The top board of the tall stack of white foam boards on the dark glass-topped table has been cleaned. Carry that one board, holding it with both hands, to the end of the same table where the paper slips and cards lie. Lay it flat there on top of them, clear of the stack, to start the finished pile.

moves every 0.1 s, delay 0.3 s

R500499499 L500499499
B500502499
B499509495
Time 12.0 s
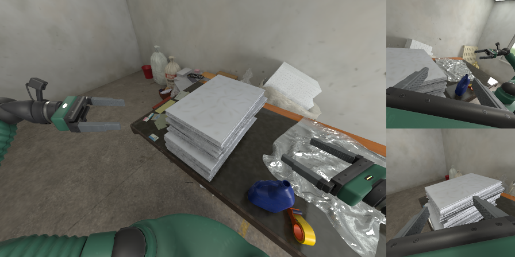C547 R581583308463531588590489542110e612605183 L442569332594523524525499403110e383587245

B498517490
B497526485
B496534480
B495542475
L493500501 B494548471
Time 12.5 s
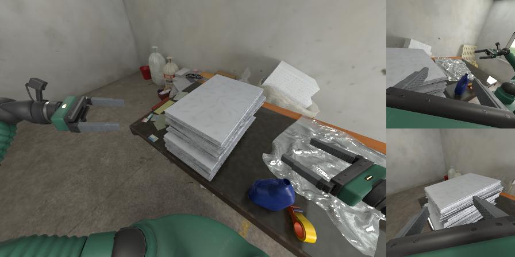C547 R580583308463530588590489542110e611605184 L441569332594524524525499403110e381587245

B494553468
B494557466
B493562463
R500499501 B493565461
B493567460
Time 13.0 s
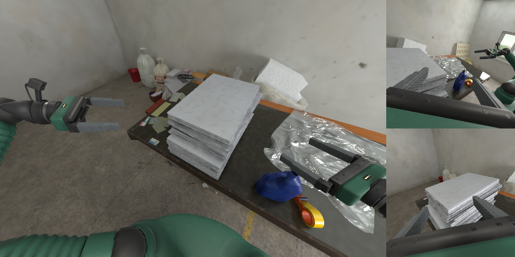C547 R580583308463531588590489542110e615605185 L440569332594523524525499403110e385587244

B493567460
B493567460
B494566461
B494563463
B494558465
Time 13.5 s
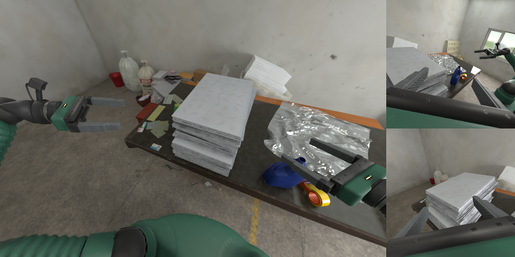C547 R581583308463530588590488542110e617605185 L441569332594523524525499403110e386587244

B494554468
B494549471
B495542475
B496534479
B497527484
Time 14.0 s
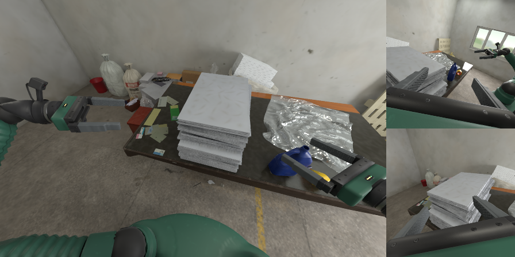C547 R582583307463531588590488542110e614605183 L442569332594523524525498403110e385587245

B498519489
B499510494
hold
hold
hold
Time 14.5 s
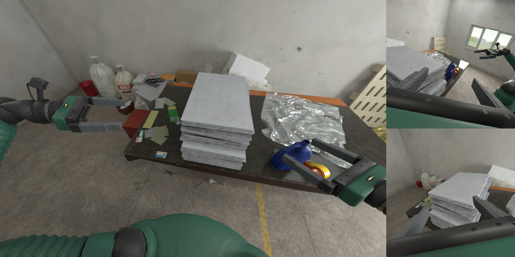C547 R583583307463531588590488542110e615606183 L443569331594523524525498403110e386587244

hold
hold
hold
hold
hold
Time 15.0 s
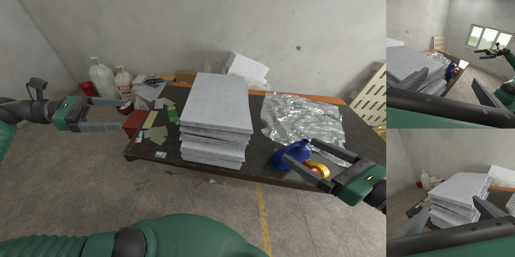C547 R581583308463531588590489542110e612605183 L441569332594523524525499403110e383587245

hold
R500501503500499499460 L504501502501500501460
R499502508500498497460 L507503506502501503460
R497505515499497494460 L512507513503502506460
R496508522499496491460 L517511519505502508460
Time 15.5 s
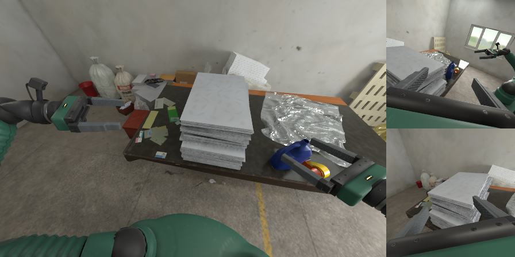C547 R581583308463531588590488542109e612605183 L442569332594523524525499403109e383587245

R494511530499494489463 L522516526507502510463
R493514536499492487500e514482538 L526519530508503512500
R492515539498492485500e513481543 L529521533509503514500
R492515541498492484500 L530521534509504515500
R492515540499492484500 L529521534509504515500
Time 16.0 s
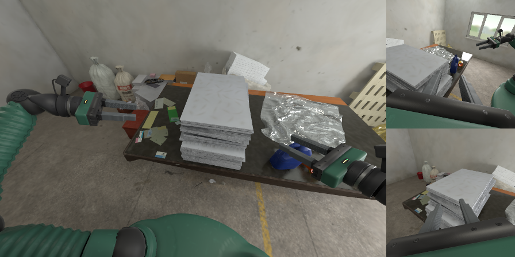C547 R578588319460538584583476550037e616599192 L450576342591534523521511403037e385584253

R492515539499492485500 L529521534510503514500e516490532
R492514539499492485500 L528521534510503514500e518491531
R492514539499492484500 L528521534510503515500e522490530
R492514540499492484500 L528521534510503515500e525490530
R493514539499492484500 L529520534510503514500e526491529
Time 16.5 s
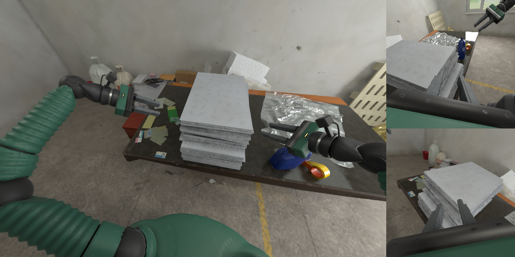C547 R574596341460552576564457563036e621589216 L465588360582553523507530405036e392578270

R493514539499492484500e489492550 L528520534510503514500e529492529
R493514539499492484500 L528520534510503515500e532494529
R493514540499492484500 L528519534510503515500e533497529
R493514540499492484500 L528519534511503515500e535499528
R493514540499492484500 L527519535511503515500
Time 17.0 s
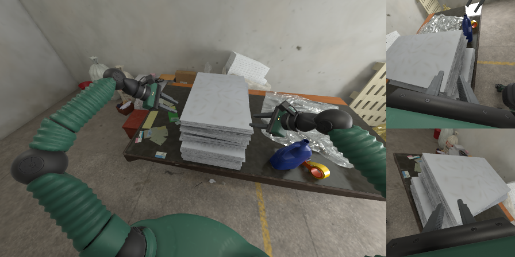C547 R569605362465565568538444573036e617583242 L480600378567568528490546412036e406574287

R493514539499492484500 L527519535510503514500
R493513539499492484500 L528519534510503514500
R493513539499492484500 L527520534510503514500
R494514538499492485500 L525519533510502514500
R495515535500493487500e463515540 L523519531509502512500
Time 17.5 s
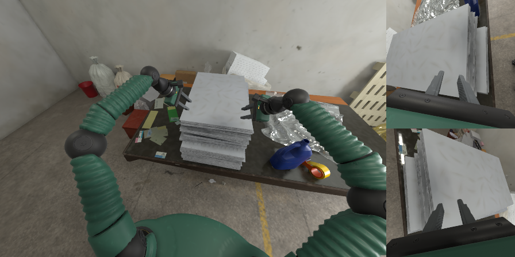C548 R565613384475576560509440579036e605582267 L495611397550579536470555422036e425574302

R497517529500495490500e467517533 L519519526507502509500
R498519523500497492500e471516526 L513521521506501507500
R499519517500498495500 L508521516504500504500
R501519513501500497500 L504519512502500502500
R502517509 L502517509
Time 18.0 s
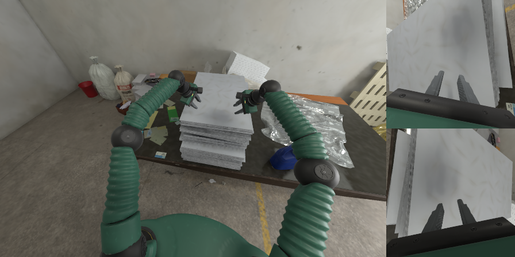C548 R563622402485582556485442580036e586587288 L507622413535582544454557431036e447581313

R502514506 L501514506
R501509503 L501509503
R500504501 L500505501
R500501499
L499499498
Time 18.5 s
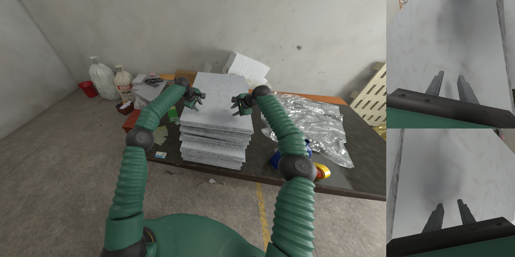C548 R563632409487582556482443580036e579593294 L509632420533582546452557433036e454588317

hold
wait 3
R499498497 L499498497
R499497496 L499497496
L499497496
hold
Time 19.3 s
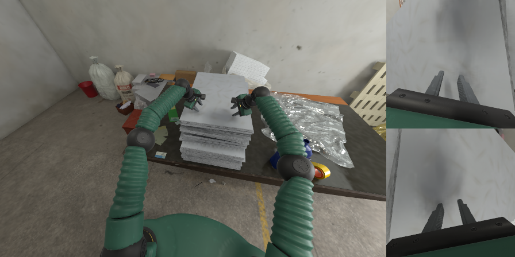C548 R563633409487582556482443580036e579594295 L509633420533582546453557433036e454589318

hold
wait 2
R499501498 L499501498
R499503497 L499503498
R500504498 L500504498
R500504498 L500504498
